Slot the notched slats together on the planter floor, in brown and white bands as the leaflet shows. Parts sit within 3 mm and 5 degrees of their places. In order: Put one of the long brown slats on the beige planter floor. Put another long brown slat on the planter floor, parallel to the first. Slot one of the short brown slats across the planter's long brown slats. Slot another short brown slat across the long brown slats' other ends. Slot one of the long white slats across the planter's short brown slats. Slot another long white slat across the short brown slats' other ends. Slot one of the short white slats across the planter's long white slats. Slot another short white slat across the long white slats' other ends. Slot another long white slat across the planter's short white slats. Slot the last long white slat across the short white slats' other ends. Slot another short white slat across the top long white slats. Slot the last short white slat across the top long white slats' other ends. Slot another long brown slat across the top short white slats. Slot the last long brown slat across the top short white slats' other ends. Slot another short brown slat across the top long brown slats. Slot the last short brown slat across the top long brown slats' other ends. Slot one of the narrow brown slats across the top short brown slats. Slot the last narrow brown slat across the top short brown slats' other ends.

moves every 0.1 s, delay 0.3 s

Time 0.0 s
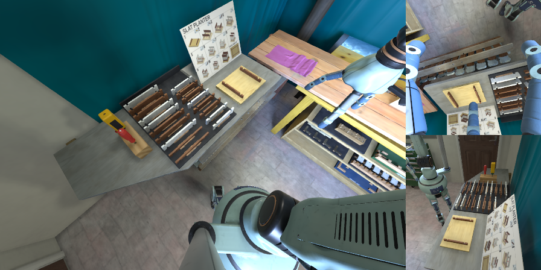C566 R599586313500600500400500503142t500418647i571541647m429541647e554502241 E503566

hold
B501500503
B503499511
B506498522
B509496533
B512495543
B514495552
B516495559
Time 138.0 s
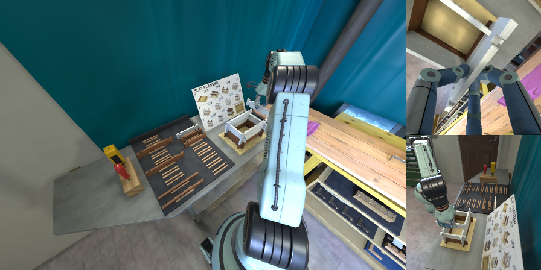C547 R585621418500600500578500562002t500486645i505505643m495505643e560547335 E464547

R500500500501500499500
hold
hold
R500506501499499500500
R500512502499498501500
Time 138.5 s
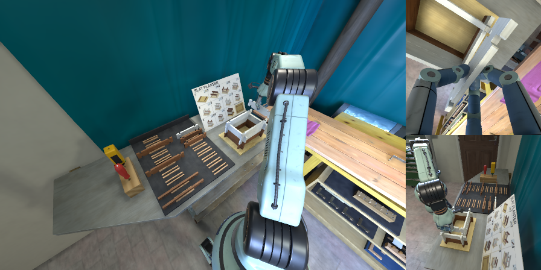C547 R586622419500600501580499560002t500486645i505505643m495505643e561548336 E464547

R500515502500498501500
R500513500500498500500
R500508499
hold
hold
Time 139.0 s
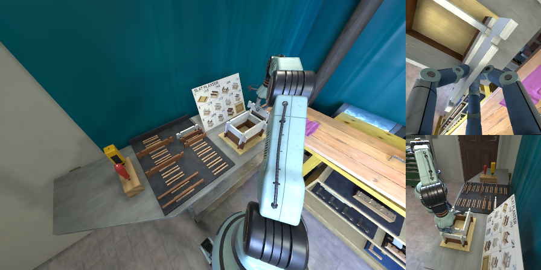C547 R586627419499600500579501562002t500486645i505505643m495505643e561550337 E464547

hold
R500500500
R500501500
R500503500
R500504500
R500505500
R500505500
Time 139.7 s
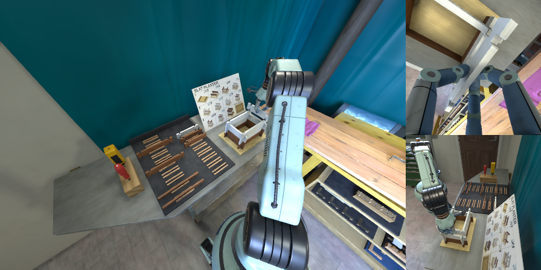C547 R586629419500600500578500562002t500486645i505505643m495505643e562550337 E464547

R500505500
R500504500
R500505500
R500505500
R500505500
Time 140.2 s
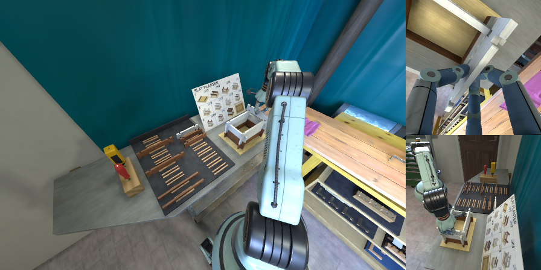C547 R586632419500600500578500562002t500486645i505505643m495505643e562551338 E464547

R500505500
R500505500
R500505500
R500504500
hold
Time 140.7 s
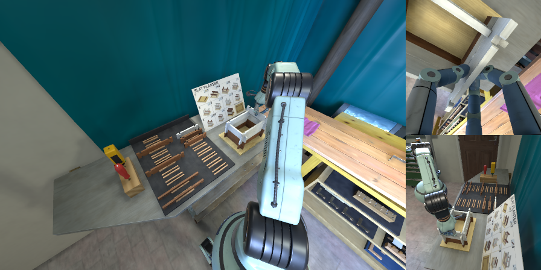C547 R586635419500600500578500562002t500486645i505505643m495505643e562552338 E464547

hold
R500500500
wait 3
Rt500517491i481488485m518488485
R500501500t500503499i496498498m504498498
Rt500498500i502501500m498501500
Rt500497500i504502500m496502500
hold
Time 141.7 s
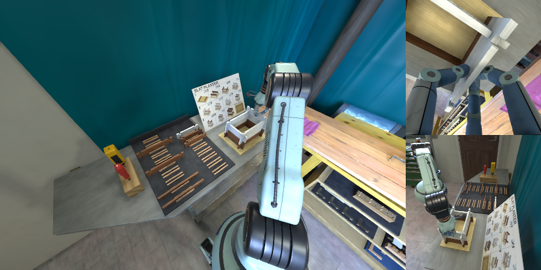C547 R586635419500600500578500562003t500486645i505505643m495505643e562552338 E464547

R500501500i502500500m498500500
hold
hold
R500493500t500497500i504502500m497502500
R500484500t500493501i509504502m492504502
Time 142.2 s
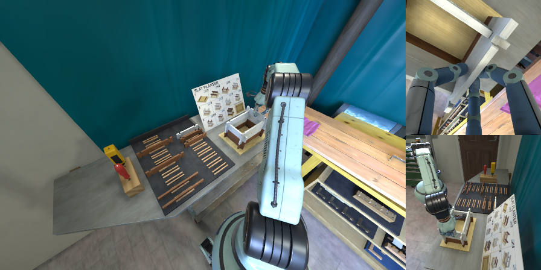C547 R586636419500600500578500562011t500483645i509507644m491507644e562552338 E464547

R500470500500497500500t500495501i510504502m491504502
R497460499500492500500t500497501i508503502m492503502
R486458499500488500500t500499501
R472465498500485500500i503501501m497501501
R459478497499483500500
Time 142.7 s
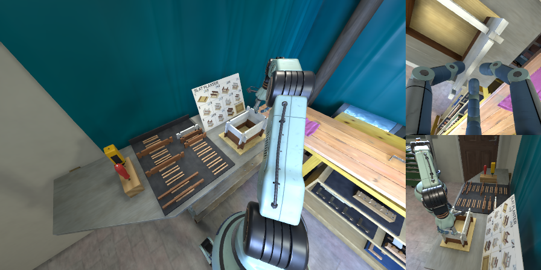C547 R586623419500600500574500567027t500477646i518511645m482511646e561548336 E464547

R451489496499482500500
R447499497500482500500
R447506496500482500500
R448510496500482501500
R448513497500482501500
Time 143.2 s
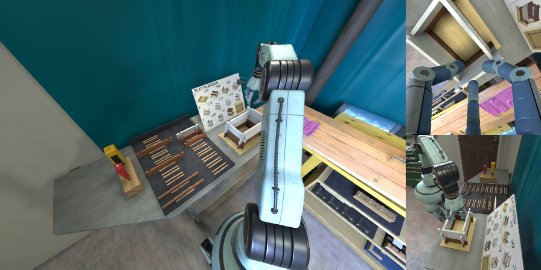C547 R563613417500600500549500587031t500476647i521512646m480512646e550540331 E464547

R450515497499483500500
R450517496499483500500
R451518497500482501500
R451519497500482501500
R451521497500482501500
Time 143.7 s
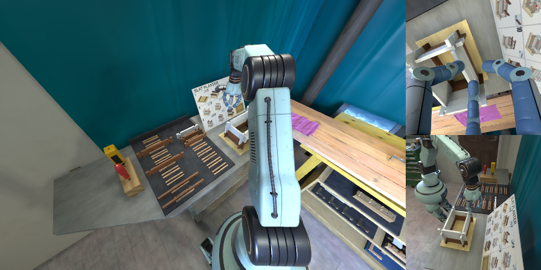C547 R535621415501600499518501598031t500476647i521512646m480512646e537539330 E464547

R451522496500482501500
R452522496500483500500
R452523497500483500500
R453523497501482501500
R452525497501482501500
